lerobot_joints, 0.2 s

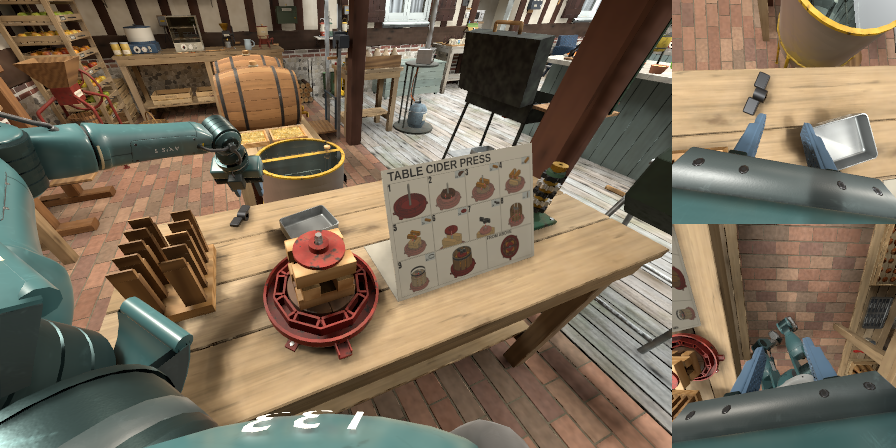R joints 134 63 -95 123 -53 108 -88, 297 -250 369, -1 -1 -100, -46 -89 1, 52. L joints 108 74 -120 86 -104 60 -129, 519 534 141, 36 23 -90, 54 -84 0, 49. Torso joints 394. Base. Head 29 40. Camera 104 40 531, 67 37 -64, 48 -88 0
{"right_j1.pos": 134.1, "right_j2.pos": 63.2, "right_j3.pos": -94.8, "right_j4.pos": 123.3, "right_j5.pos": -53.3, "right_j6.pos": 107.9, "right_j7.pos": -87.6, "right_grip.pos": 47, "left_j1.pos": 108.1, "left_j2.pos": 73.7, "left_j3.pos": -120.0, "left_j4.pos": 86.5, "left_j5.pos": -103.8, "left_j6.pos": 60.3, "left_j7.pos": -129.3, "left_grip.pos": 45, "t1.pos": 393.5, "forward.pos": 0.0, "left.pos": 0.0, "turn_left.pos": 0.0, "pan.pos": 28.5, "tilt.pos": 40.1}

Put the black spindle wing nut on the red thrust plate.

{"right_j1.pos": 134.1, "right_j2.pos": 63.2, "right_j3.pos": -94.8, "right_j4.pos": 123.3, "right_j5.pos": -53.3, "right_j6.pos": 107.9, "right_j7.pos": -87.6, "right_grip.pos": 47, "left_j1.pos": 105.8, "left_j2.pos": 75.3, "left_j3.pos": -119.3, "left_j4.pos": 80.4, "left_j5.pos": -97.1, "left_j6.pos": 57.8, "left_j7.pos": -142.6, "left_grip.pos": 42, "t1.pos": 393.5, "forward.pos": 0.0, "left.pos": -0.1, "turn_left.pos": 0.0, "pan.pos": 28.5, "tilt.pos": 40.1}
